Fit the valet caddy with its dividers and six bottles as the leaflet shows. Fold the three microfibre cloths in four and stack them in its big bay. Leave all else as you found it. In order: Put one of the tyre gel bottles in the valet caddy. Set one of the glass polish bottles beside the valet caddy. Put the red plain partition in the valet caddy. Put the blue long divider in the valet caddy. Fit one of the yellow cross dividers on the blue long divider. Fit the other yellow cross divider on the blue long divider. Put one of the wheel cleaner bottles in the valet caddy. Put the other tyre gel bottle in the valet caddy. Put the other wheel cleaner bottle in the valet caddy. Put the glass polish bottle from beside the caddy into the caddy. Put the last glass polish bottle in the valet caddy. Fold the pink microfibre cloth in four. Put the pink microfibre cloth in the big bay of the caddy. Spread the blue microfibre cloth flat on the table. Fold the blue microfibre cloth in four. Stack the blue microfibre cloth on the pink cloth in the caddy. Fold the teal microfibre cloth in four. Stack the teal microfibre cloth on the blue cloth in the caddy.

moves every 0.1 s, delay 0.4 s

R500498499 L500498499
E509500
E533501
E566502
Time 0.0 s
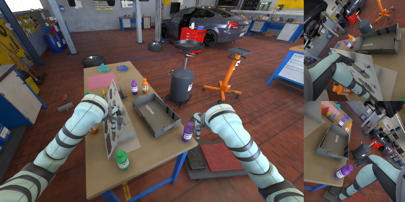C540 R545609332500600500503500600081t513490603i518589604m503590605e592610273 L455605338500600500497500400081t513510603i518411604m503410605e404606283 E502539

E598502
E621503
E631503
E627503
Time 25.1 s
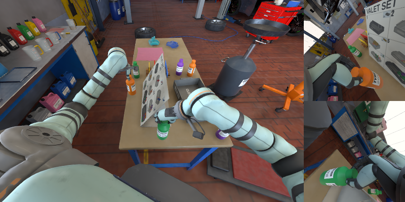C549 R510605313504597526401499517022t513522604i517558605m503555606e592587268 L460609393500600500503500400022t513477604i517442605m503444604e417596317 E525548

R523491493499513500500 L504491484500504500500
R523492494500513500500 L504492484499504500500
R524493496500513500500e513495488 L505492484499505500500
R524494498500513499500e511502488 L505492484500505500500
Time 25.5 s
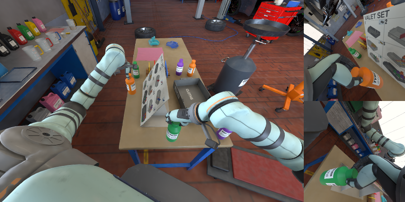C549 R521599308510596524408500538022t513522604i517558605m503555606e602582262 L461604387500600500498500400022t513477604i517442605m503444604e415595316 E525548

R524495498500513499500 L505492484500504500500
R524495498500513500500 L504492484500504500500t501479492i500516495
R524495499500512500500 L504492484500505500500
R524496499500512499500 L505492484500505500500
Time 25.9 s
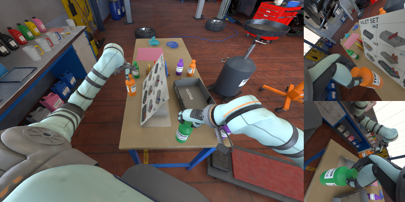C549 R532597306514597521417500556022t513522604i517558605m503555606e608581256 L463601381500600500491500400022t513477604i517442605m503444604e413596315 E525548

R524495499500513499500 L505492484500505500500e499501499
R523495499500513500500 L504493484500504500500
R523495499500513500500 L504493484499504500500t502478492i500517494
R524495499501513500500e507497488 L504492484499505500500
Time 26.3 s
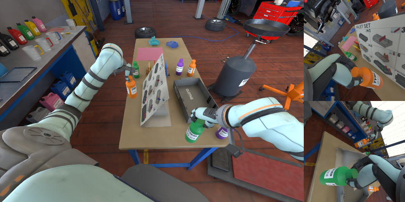C549 R541596306518597518428500569022t513522604i517558605m503556606e612579252 L465599375500600500485500401022t513477604i517442605m503443604e412595314 E525548

R524495499501513500500 L504492484500505500500
R524496499500513499500 L504492484500504500500
R523496499500513499500 L505492485500504500500
R521496499500511500500 L504493486500504500500
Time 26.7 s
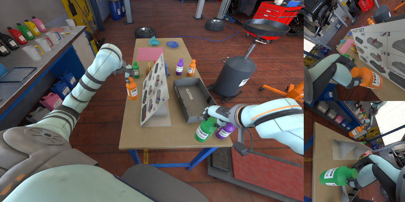C549 R552594306521597514443500582022t513522604i517558605m503556606e617575247 L467596369500600500478500402022t512477604i517442605m503443604e410595314 E525548

R518496499500510500500 L503494488500504500500
R514496499500508500500t500517495 L502495490500503500500
R510496499500505500500 L501495492500502500500t504478492i499516495
R505497498500503499500
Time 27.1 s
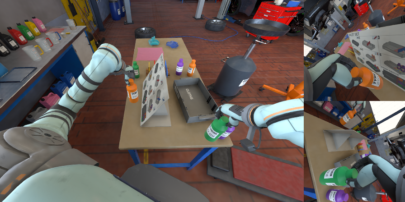C549 R564593307524597510463500593022t513522604i517558605m503556606e621572240 L469594362500600500471500404022t512477604i518442605m503443604e407593313 E525548

L500497498
Ri500490497
R499498499
E499500
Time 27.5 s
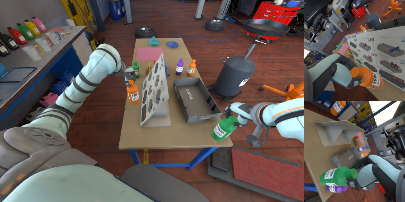C549 R570592307525597507473500596022t513522604i517558605m503555606e622570239 L470592358500600500467500406022t512477604i518442605m503443604e406592313 E525548

E488499
E467496
E440493
E412489
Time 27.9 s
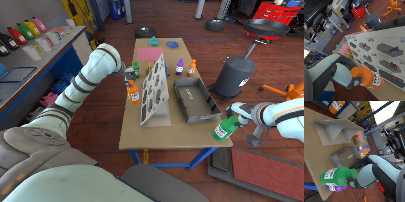C549 R570593307525596507474500596022t512522604i518558605m503555606e622570239 L470592358500600500467500406022t512477604i518442605m504443604e406592313 E525548

E386487
E365484
E348482
E337481
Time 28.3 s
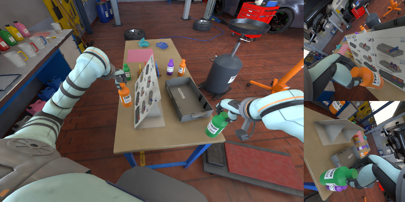C549 R560593315525596510462500593022t512522604i518558605m503555606e621570254 L455593354500600500478500402022t512477604i518442605m504443604e397592302 E518547

E333480
E335481
Lt504478493 E344482
E359484
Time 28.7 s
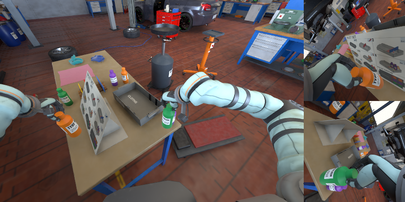C545 R507594335516596521419500559022t512522604i518558605m503555606e590571315 L397594313500600500533500406022t512477604i518442605m504443604e375593238 E486543

E379486
E404489
E432492
hold
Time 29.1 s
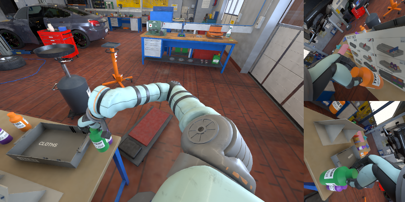C539 R435596315498596526401500490022t512522604i518558605m503555606e511573355 L367596225500600500587500451022t512477604i518442605m504443604e401595155 E444539

hold
hold
hold
hold
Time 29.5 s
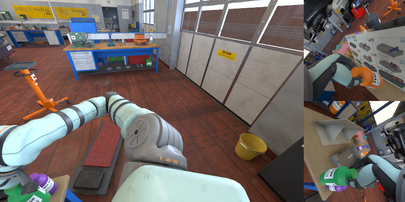C535 R402597275486596522417500444022t512522604i518558605m503555606e450575347 L385597164500600500600500499022t513477604i518442605m504443604e448597118 E416535

hold
hold
E502500
E515502
E540504
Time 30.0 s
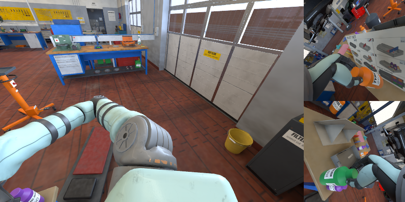C535 R401597272485596522419500441022t512522604i518558605m503555606e446575345 L388597160500600500600500502022t513477604i518442605m504443604e452597116 E414535

E571508
E601512
E626515
Rt501516495i499491498 E645517
E655518
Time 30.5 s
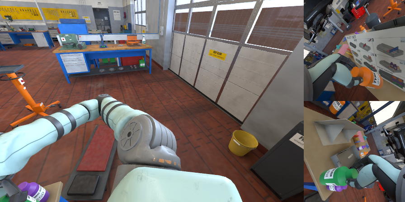C536 R403597278486596522416500446022t512522604i518558605m503555606e453574348 L384597167500600500600500496022t513477604i518442605m504443604e445596119 E418535

E656518
E647517
E631515
E606512
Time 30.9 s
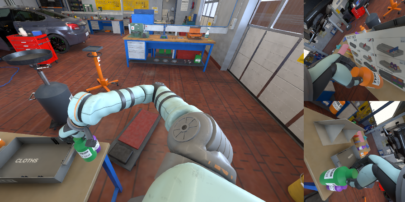C540 R438596317499596526400500494022t512522604i518558605m503555606e516573355 L367596230500600500585500448022t513477604i518442605m504443604e398595159 E447539

E576509
E544505
hold
hold
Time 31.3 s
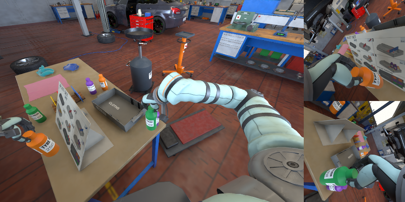C545 R510594335516596521421500561022t513522604i517558605m503556606e593571312 L400594316500600500530500405022t513477604i518442605m504443604e375593242 E488544

hold
hold
hold
hold
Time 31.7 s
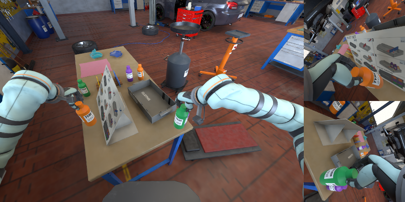C546 R531593330520596517435500576022t513522604i517558605m503556606e607571291 L419593334500600500510500400022t513477604i518442605m504443604e380593267 E500545

hold
B496497500
B489492500
B481487500
B474482500
Lt503479493 B468477500
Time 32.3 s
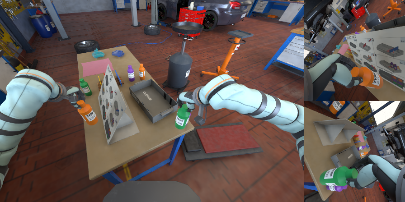C547 R532594330520596516436501576022t513522604i517558605m503555606e608571289 L419594334500600500509500400022t513477604i518442605m504443604e381593267 E500545

B462473500
R502498498500500501500 B457470500
B453467500
B449464499
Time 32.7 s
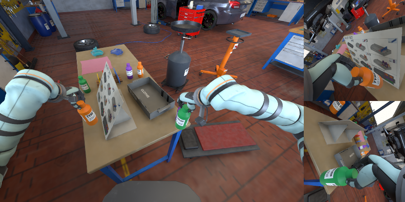C547 R532593329521596517436501576022t513522604i517558605m503555606e608570290 L420594334500600500509500400022t513477604i518442605m504443604e380592268 E500545

B446462499
B445461500
B445461500
B445462500
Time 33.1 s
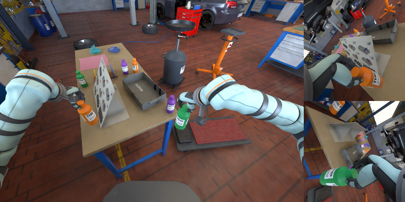C547 R532594329520597516436500576022t513522604i517558605m503555606e606571292 L419594334500600500509500400022t513477604i518442605m504443604e378593270 E500545

R500498500 B446463500
B449464500
B453466500
B457469500
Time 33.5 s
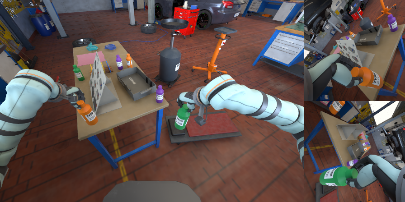C546 R531593330520597517436500576022t513522604i517558605m503555606e607571290 L419593335500600500509500400022t513477604i518442605m504443604e380593268 E500545

B461473499
B467477499
B474482500
B480486500
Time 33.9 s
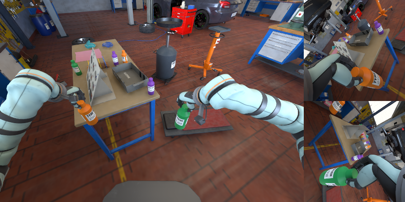C546 R531593330520597517436500576022t513522604i517558605m503555606e607571291 L419593335500600500509500400022t513477604i518442605m504443604e380593269 E500545

B487491500
hold
B500498500
B501496501
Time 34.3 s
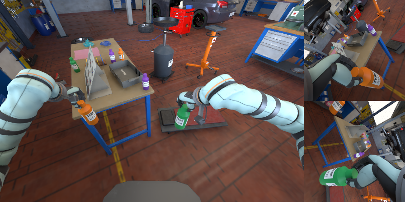C546 R531593331519597517436500576022t513522604i517558605m503555606e607571291 L419593335500600500509500400022t513477604i518442605m504443604e380593269 E500545

B502492502
B503489502
B503486502
Lt503479492m501504499 B503482502
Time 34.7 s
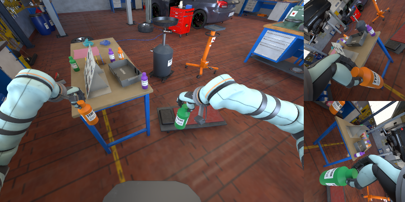C546 R532593330520597517436500576022t513522604i517558605m503555606e608571290 L419594335500600500509500400022t513477604i518442605m504443604e381593268 E500545

B504478503
B505476504
B505473505
B506470505
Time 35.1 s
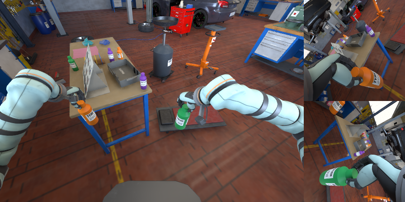C546 R532593330520597517436500576022t513522604i517558605m503555606e609571290 L420593335500600500509500400022t513477604i518442605m504443604e381593268 E500545

B507466505
B507463505
B508461506
B508458507
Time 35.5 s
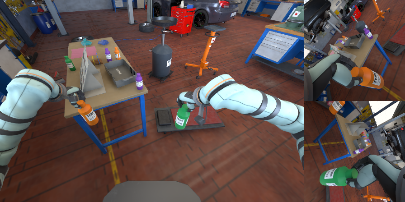C546 R532593330520597517436500576022t513522604i517558605m503555606e609571290 L420594335500600500509500400022t513477604i518442605m504443604e381593268 E500545

B509455507
B510453507
B510450508
B510447509
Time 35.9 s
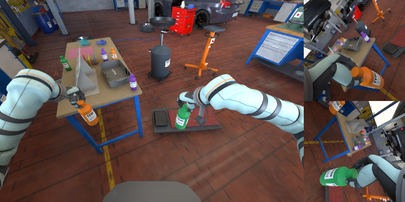C546 R532593330520597517436500576022t513522604i517558605m503555606e608571290 L419593335500600500509500400022t513477604i518442605m504443604e381593268 E500545

B511446509
B511444508
B512441509
B512439510
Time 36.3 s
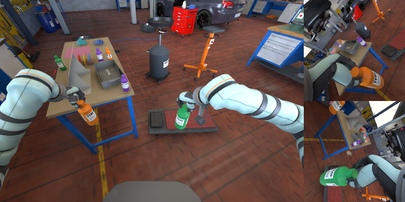C546 R532593330520597517436500576022t513522604i517558605m503556606e609571290 L420594335500600500509500400022t513477604i518442605m504443604e381593267 E500545

B512437510
B513436510
B514434510
B514433510
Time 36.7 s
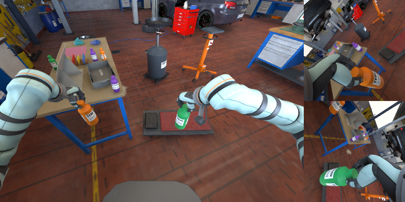C546 R532593330520597517436500576022t513522604i517558605m503555606e605571289 L419593335500600500509500400022t513477604i518442605m504443604e377593268 E500545

B514432511
B514431511
B514430511
B514429511
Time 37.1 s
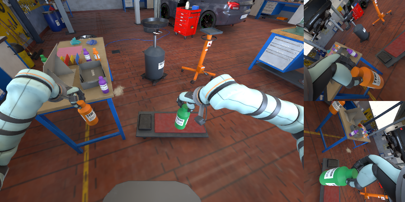C546 R532593330520597517436500576022t513522604i517558605m503556606e608571290 L419593335500600500509500400022t513477604i518442605m504443604e380593268 E500545

B514428511
B515427511
B515427512
Lt504479493i498517495 B515427512
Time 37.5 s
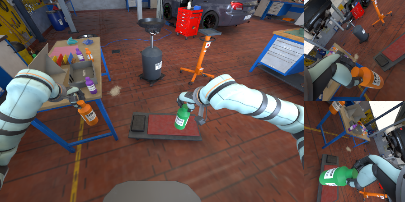C546 R532593330520597517436500576022t513522604i517558605m503556606e604571289 L419593335500600500509500400022t513477604i518442605m504443604e377593267 E500545

B515427511
B515427511
B514428511
B514428512
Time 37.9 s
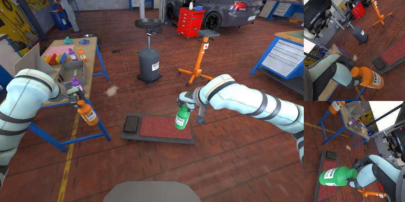C546 R532593330520597517436500576022t513522604i517558605m503555606e604571289 L419593335500600500509500400022t513477604i518442605m504443604e376593267 E500545

Lt501480493i500516495m500504499 B515429512
Lt501481493 B515429511
Lt500481493 B514430510
B514431511
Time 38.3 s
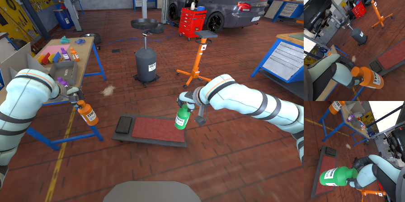C546 R532593330520597517436500576022t513522604i517558605m503555606e604571289 L419593335500600500509500400022t515477604i516441605m504443604e376593267 E500545

B514432511
B513434510
Lt501482494 B513435510
B513436510
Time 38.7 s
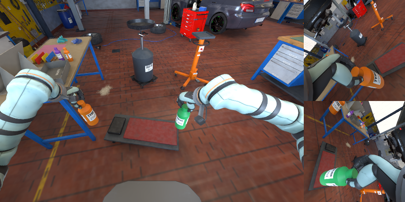C546 R531594330520597517436500576022t513522604i517558605m503555606e608571290 L419593335500600500509500400022t515477604i516441605m504443605e380593267 E500545

B512438510
B512440509
B512442509
Lt500482494i500515495 B511444509
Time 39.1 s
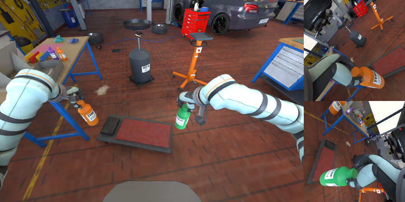C546 R532593330520597517436500576022t513522604i517558605m503556606e608571290 L419593335500600500509500400022t514477604i516441605m504443605e380593268 E500545

B510447509
B510449508
B510451507
B509454507
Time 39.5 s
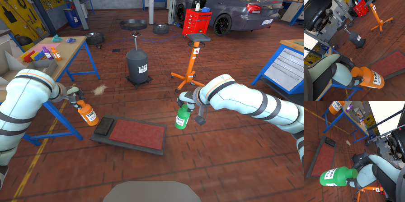C546 R531594330520597517436500576022t513522604i517558605m503556606e607571290 L419593335500600500509500400022t514477604i517441605m504443605e380593267 E500545

Lt500481493i500516495 B509457507
B508460507
B507462506
Lt502480493m500505498 B507465505
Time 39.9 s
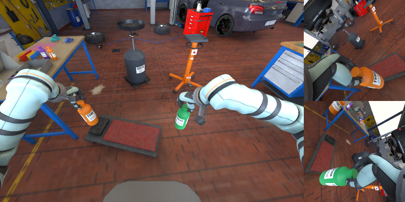C546 R531593330520597517436500576022t513522604i517558605m503556606e608571290 L419593335500600500509500400022t513477604i517441605m504443605e380593267 E500545

B507468505
B506471505
B505474504
Lt502479493i500517495 B504477503
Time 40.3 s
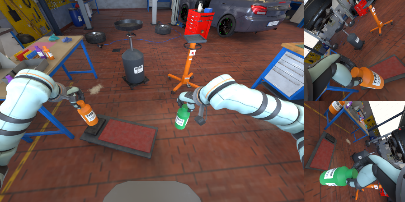C546 R531593330520597517436500576022t513522604i517558605m503556606e607571290 L419593335500600500509500400022t512477604i517442605m504443605e380593267 E500545

B504480503
B503484503
B502487502
B502490501
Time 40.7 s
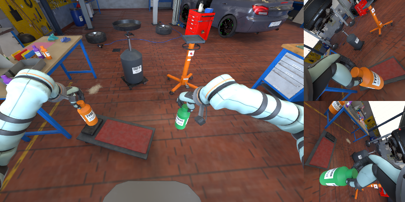C546 R531594330520597517436500576022t513522604i517558605m503556606e606571289 L419593335500600500509500400022t512477604i517442605m504443605e378593267 E500545

Lt503480493i499515495 B502494501
hold
Lt504481494 B501498501
B502494504
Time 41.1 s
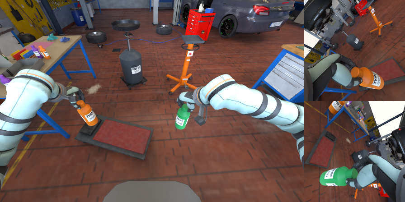C546 R531593330520597517436500576022t513522604i517558605m503555606e607571290 L419593335500600500509500400022t512477604i518442605m504443605e380593267 E500545

B505489507
B508484510
B511479513
B514473516
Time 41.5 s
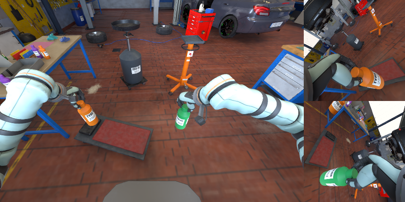C546 R532593330520597517436500576022t513522604i517558605m503556606e608571290 L419594335500600500509500400022t512477604i518442605m504443604e381593268 E500545

B516469519
Lt503480493 B518465522
B521461525
B523457527
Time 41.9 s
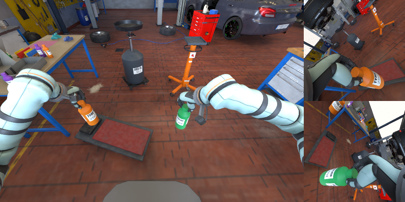C546 R532593330520597517436500576022t513522604i517558605m503556606e608571289 L420593335500600500509500400022t513477604i518442605m504443604e380593269 E500545

B525453529
B527449531
B529446534
B530444535
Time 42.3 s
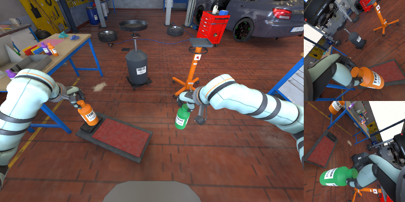C546 R532593330520597517436500576022t513522604i517558605m503556606e607571288 L420593335500600500509500400022t513477604i518442605m504443604e379593268 E500545

B531442536
B532441538
B533439539
B534438539
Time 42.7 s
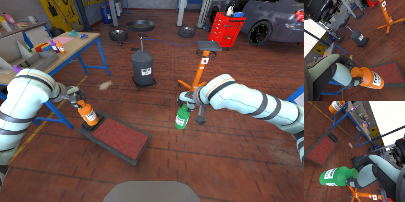C546 R532593330520597517436500576022t513522604i517558605m503556606e606571287 L419593335500600500509500400022t513477604i518442605m504443604e378593268 E500545

B534437539
B534437540
B535437540
B534437539
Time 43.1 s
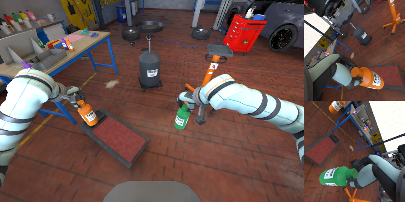C546 R532593330520597517436500576022t513522604i517558605m503556606e608571291 L419593335500600500509500400022t513477604i518442605m504443604e381593268 E500545

B533439538
B533440538
B532442537
B530444535
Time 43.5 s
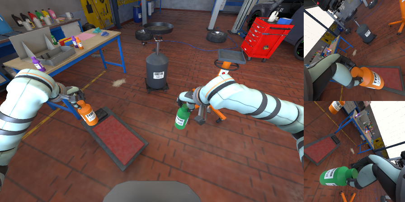C546 R531594330520597517436500576022t513522604i517558605m503556606e607571290 L419593335500600500509500400022t513477604i518442605m504443604e380593268 E500545

B528447533
B526450531
B525453529
B523457527
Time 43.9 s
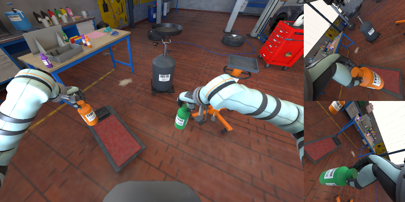C546 R531594330520597517436500576022t513522604i517558605m503556606e607571290 L419593335500600500509500400022t513477604i518442605m504443604e380593267 E500545

B521460525
B519464522
B516469519
B513474517
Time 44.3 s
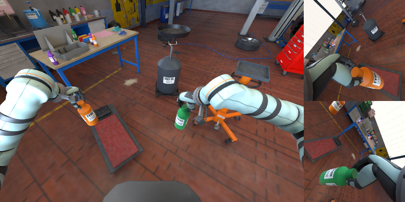C546 R531593330520597517436500576022t513522604i517558605m503556606e605571288 L419593335500600500509500400022t513477604i518442605m504443604e377593267 E500545

B511479514
B509484510
B506489507
B503494504
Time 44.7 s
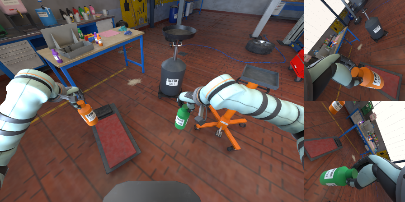C547 R531594330519597516436500576022t513522604i517558605m503556606e607571289 L419593334499600500509500400022t513477604i518442605m504443604e379593267 E500545

B502497501
B504497502
B508494505
B512490507
